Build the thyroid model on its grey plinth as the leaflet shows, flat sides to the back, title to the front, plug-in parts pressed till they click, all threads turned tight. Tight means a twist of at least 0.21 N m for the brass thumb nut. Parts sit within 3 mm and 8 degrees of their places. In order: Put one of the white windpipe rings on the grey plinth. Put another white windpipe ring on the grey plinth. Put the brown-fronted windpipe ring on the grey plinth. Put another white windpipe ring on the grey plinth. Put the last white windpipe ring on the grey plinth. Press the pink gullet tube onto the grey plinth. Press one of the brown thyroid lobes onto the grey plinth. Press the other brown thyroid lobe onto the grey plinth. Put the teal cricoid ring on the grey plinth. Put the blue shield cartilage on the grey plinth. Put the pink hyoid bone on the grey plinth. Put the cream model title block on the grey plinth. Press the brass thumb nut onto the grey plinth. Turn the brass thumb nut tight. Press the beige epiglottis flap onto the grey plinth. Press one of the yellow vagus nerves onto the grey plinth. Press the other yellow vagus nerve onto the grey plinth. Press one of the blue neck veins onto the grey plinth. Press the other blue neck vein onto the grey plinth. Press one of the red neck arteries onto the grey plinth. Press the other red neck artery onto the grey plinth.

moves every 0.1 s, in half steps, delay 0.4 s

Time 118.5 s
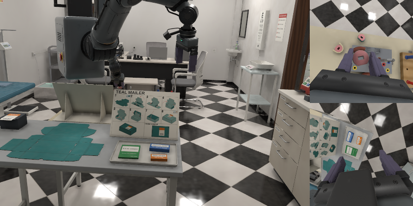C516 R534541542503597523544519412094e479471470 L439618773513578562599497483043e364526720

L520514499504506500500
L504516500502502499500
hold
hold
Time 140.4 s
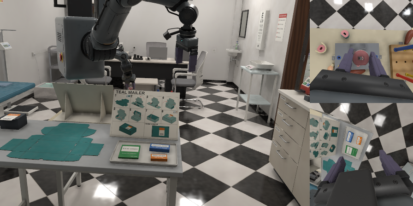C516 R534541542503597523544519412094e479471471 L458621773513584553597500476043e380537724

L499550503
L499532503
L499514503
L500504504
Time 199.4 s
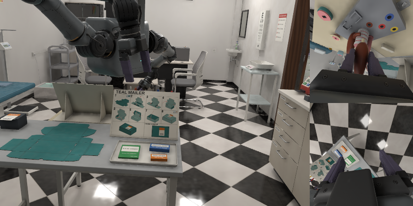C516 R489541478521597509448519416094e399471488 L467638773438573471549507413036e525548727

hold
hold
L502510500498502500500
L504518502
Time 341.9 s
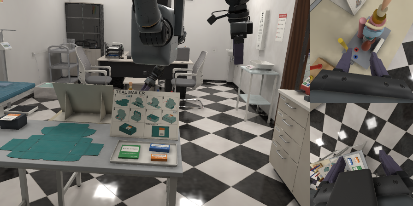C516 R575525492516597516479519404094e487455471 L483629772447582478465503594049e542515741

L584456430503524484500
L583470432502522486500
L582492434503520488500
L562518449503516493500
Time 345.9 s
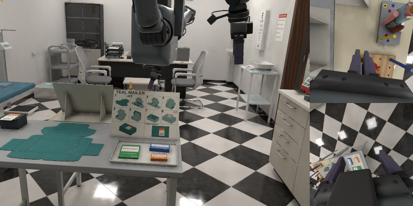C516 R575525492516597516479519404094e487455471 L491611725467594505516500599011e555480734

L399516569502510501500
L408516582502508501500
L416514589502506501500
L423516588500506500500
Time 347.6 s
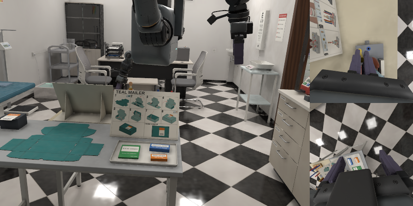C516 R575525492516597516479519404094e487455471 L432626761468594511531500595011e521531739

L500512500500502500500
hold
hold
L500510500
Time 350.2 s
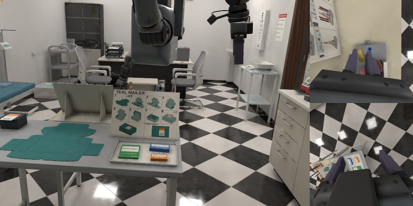C516 R575525492516597516479519404094e487455471 L432633761468594511532500595024e519534738

L599452481496498489500
L624478477495498487503
L630490480494500484500
L631496491494500484506
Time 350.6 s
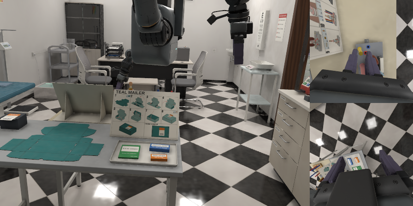C516 R575525492516597516479519404094e487455471 L435621761469595510532500595024e524526740

L632498509494500484500
L630498528493500481500
L622496546493500481500e526446490
L612498557494500484500
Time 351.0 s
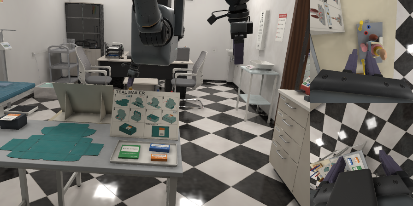C516 R575525492516597516479519404094e487455471 L460614756478597507532500595024e539511742

L606498566497500488500
L592502563498500490500
L575512553497500492500
L550520536498500495500
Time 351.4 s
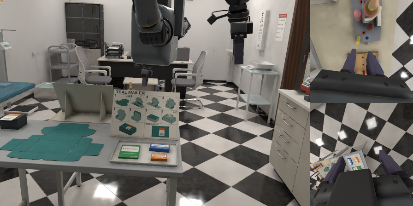C516 R575525492516597516479519404094e487455471 L488613761491600503532500595030e549497740

L523528517499500497500
L506524505
L502512501
hold
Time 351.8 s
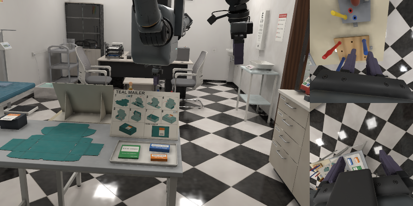C516 R575525492516597516479519404094e487455471 L509614775499600500532500595030e551492739

hold
hold
L498514499
L498530499
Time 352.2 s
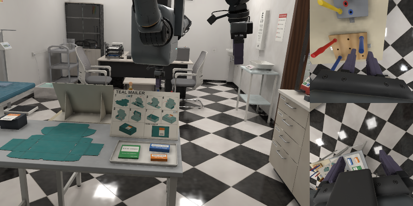C516 R575525492516597516479519404094e487455471 L512618777500600500532500595030e549495740

L499538497
L501540498
L500532500
L500522500
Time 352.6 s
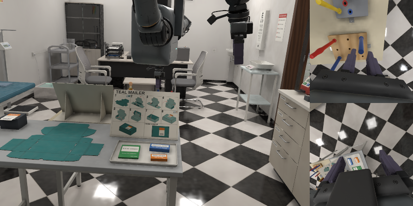C516 R575525492516597516479519404094e487455471 L512620777500600500532500595030e549496740

L500510500
hold
hold
L500500500500498500470
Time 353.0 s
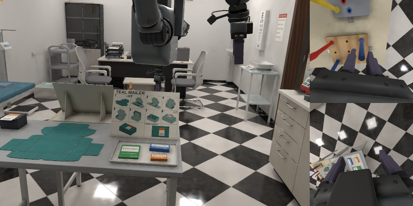C516 R575525492516597516479519404094e487455471 L512628777500600500532500595030e547502741

hold
hold
hold
hold
hold
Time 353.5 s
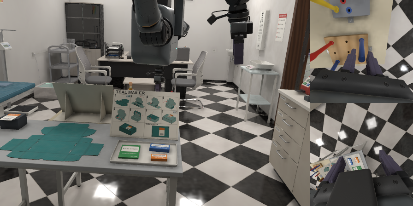C516 R575525492516597516479519404094e487455471 L512629777500600500531500595030e546503741

L500498500
L500488500
L499476502
L499472502
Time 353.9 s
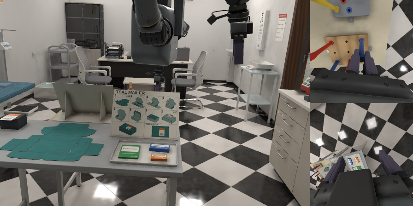C516 R575525492516597516479519404094e487455471 L512629777500600500531500595015e546503741

L498470499
L485464495
L467456491
L445448486
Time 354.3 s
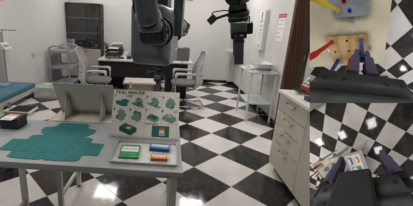C516 R575525492516597516479519404094e487455471 L512625777500600500531500595015e547501741

L425448482
L416472477
L414498477
L426518480
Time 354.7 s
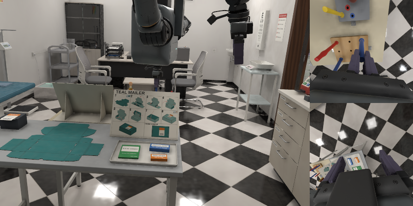C516 R575525492516597516479519404094e487455471 L507617776500600500531500595015e549496740

L443526485
L467526491
L482522496
L495514498
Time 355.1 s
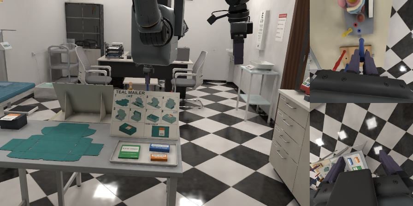C516 R575525492516597516479519404094e487455471 L488612771500600500531500595015e545502741

hold
hold
hold
L499512502
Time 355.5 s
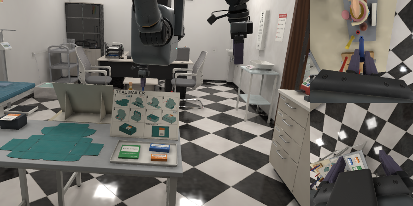C516 R575525492516597516479519404094e487455471 L482617769500600500531500595015e539511742

L501524503500502500500
L502528501
L501526503
L500524500
L500520500
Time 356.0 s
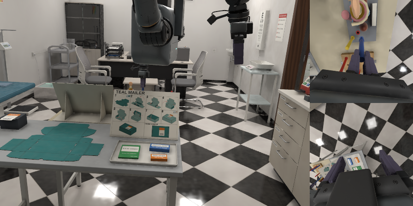C516 R575525492516597516479519404094e487455471 L482619769500600500531500595015e539512742

L500512500
hold
hold
hold
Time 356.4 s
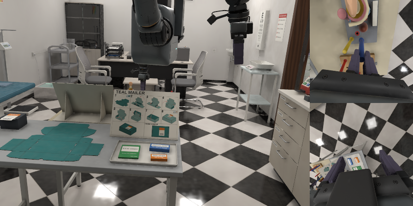C516 R575525492516597516479519404094e487455471 L482625769500600500532500595015e537516742

L500508500
L500518500
L500524500
L500522500
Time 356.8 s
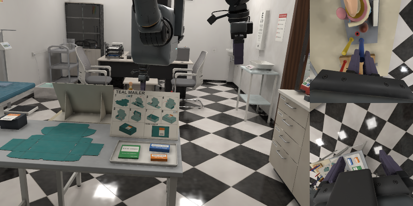C516 R575525492516597516479519404094e487455471 L482626769500600500532500595015e537516742

L500520500
L500518500
L500506500
L500496500
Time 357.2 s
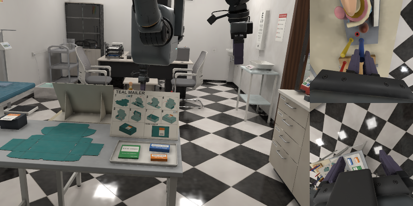C516 R575525492516597516479519404094e487455471 L482629769500600500532500595015e536518742

L499492502
L499492502
hold
hold
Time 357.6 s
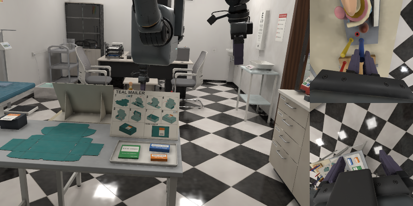C516 R575525492516597516479519404094e487455471 L482629769500600500532500595015e536518742

L499492502500500500513
hold
hold
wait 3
L502494496
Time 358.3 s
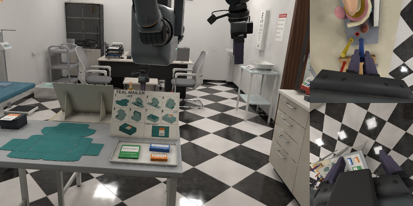C516 R575525492516597516479519404094e487455471 L482629769500600500532500595015e536518742

L503476497
L519458493501502503500
L541452481502504505500
L567454469506506507500
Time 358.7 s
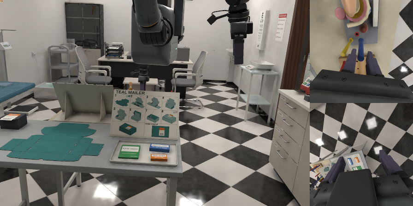C516 R575525492516597516479519404094e487455471 L482628770500600500532500595028e536517742

L580458459508510512500
L589466454508512517500
L592476452508514517500
L593488450507516519503
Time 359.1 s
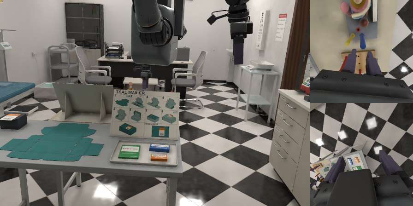C516 R575525492516597516479519404094e487455471 L488618767497600502534499594028e542507742

L593502450508516521500
L591510453509514519500
L585518457506512516500
L571522464505510513500
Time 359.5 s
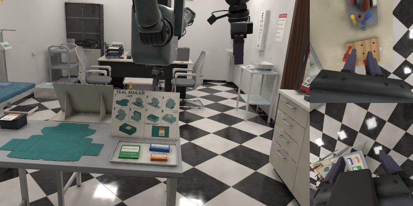C516 R575525492516597516479519404094e487455471 L508612756487599510543497590028e555483735

L560522470504508511500
L543520478
L525520487501502503500
L511516494
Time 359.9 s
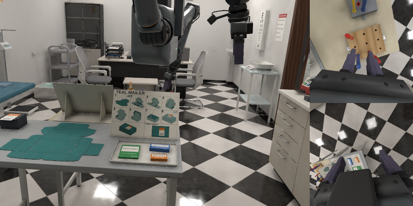C516 R575525492516597516479519404094e487455471 L527615746475595517553499585031e561474730

Le504508500
hold
hold
hold
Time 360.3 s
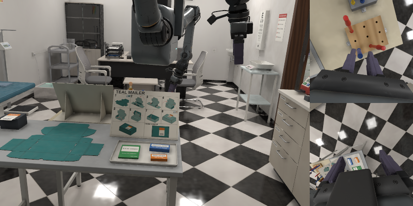C516 R575525492516597516479519404094e487455471 L535619742472594519556499583031e562478731

L500516500
L499532502499498502500
L498538499
L500540500
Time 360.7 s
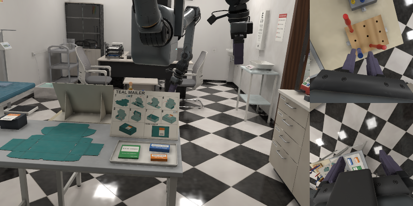C516 R575525492516597516479519404094e487455471 L536619741472594520556499583031e562479731

L500534500
L500522500500500500469
L500510500
hold
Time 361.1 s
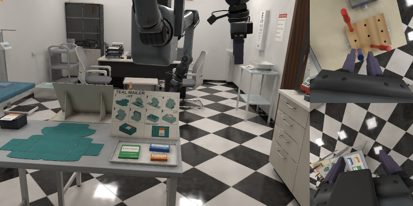C516 R575525492516597516479519404094e487455471 L535626741471594519555500584031e561485733

hold
hold
hold
L500498500
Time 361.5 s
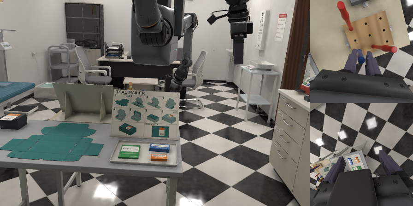C516 R575525492516597516479519404094e487455471 L535630741471594519555500584019e559490736

L500488500
L500474500
L502466501
L496464500
L475462493498498499500
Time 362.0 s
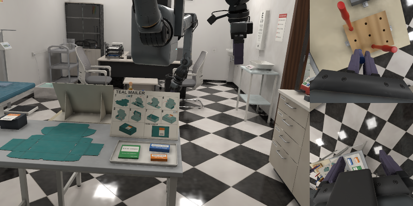C516 R575525492516597516479519404094e487455471 L535630741471594519555500584016e559490735

L448462483
L417470474500496500500
L395482466500494500500
L384490461500492500500
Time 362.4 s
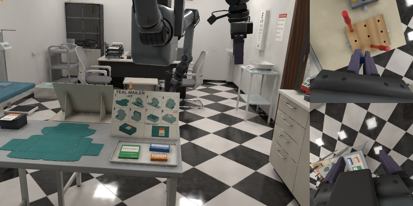C516 R575525492516597516479519404094e487455471 L534623741471594519555500584016e561483733

L381492462500492500500
L379494467500492500500
L376496477500492500500
L376496492500492500500
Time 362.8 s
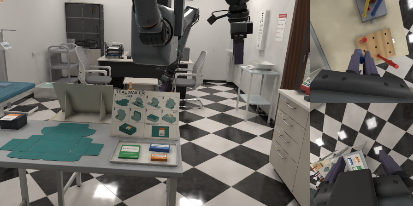C516 R575525492516597516479519404094e487455471 L515617735471594517552500586016e561479732

L380494509500492500500
L383494531500492500500
L388494548500490500500
L398494566500490500500
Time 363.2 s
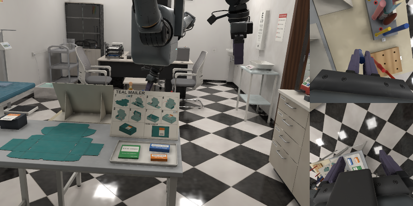C516 R575525492516597516479519404094e487455471 L488616729470594515546500589016e555490737

L407494579500492500500
L416496589500492500500
L420498594502494501500
L426498592502494501500
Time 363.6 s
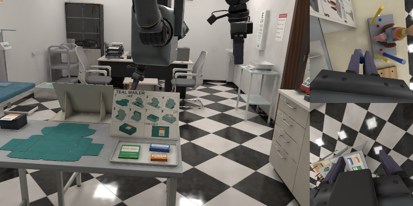C516 R575525492516597516479519404094e487455471 L462615737469594513539501592016e546505741

L431502585502494501500
L441508572502496501500
L457516557
L475522535
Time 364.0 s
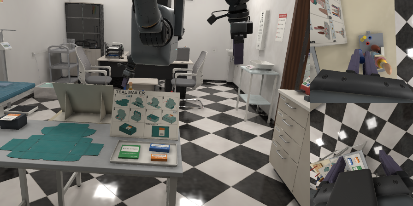C516 R575525492516597516479519404094e487455471 L444614757468594511534501594016e534516742

L492526514
L498516504
L499504502500498500500
L500500500
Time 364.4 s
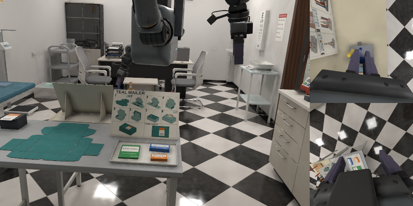C516 R575525492516597516479519404094e487455471 L432616772467594510532501595016e520524741

L500500500500500500500
L500502500
L501512498
L503524499502502501500
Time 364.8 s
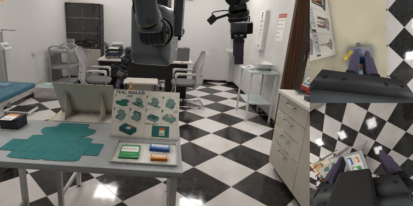C516 R575525492516597516479519404094e487455471 L431619773467594510531500595016e518526740

L503530499
L501528498
L500524500
L500520500
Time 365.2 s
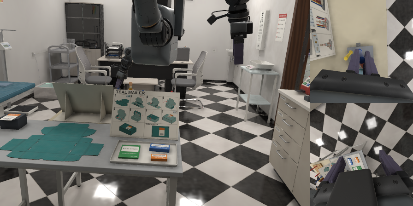C516 R575525492516597516479519404094e487455471 L431621773467594510531500595016e517527740

L500512500
hold
hold
hold
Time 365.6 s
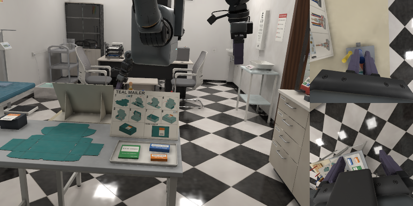C516 R575525492516597516479519404094e487455471 L432627773467594511532500595016e516529739

L501508498
L501518498
L500524500
L498522499
L499520497
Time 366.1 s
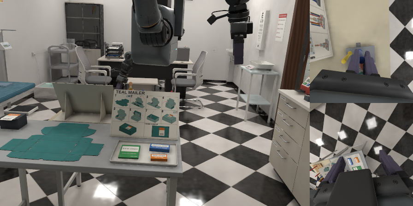C516 R575525492516597516479519404094e487455471 L431628773467594511532500595016e516530739

hold
L502508496
L502498496
L502496496
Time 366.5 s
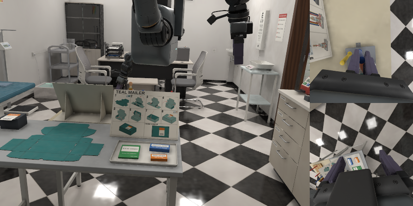C516 R575525492516597516479519404094e487455471 L431630773467594511532500595016e515531738

hold
L501494498
hold
L501494498500500500513
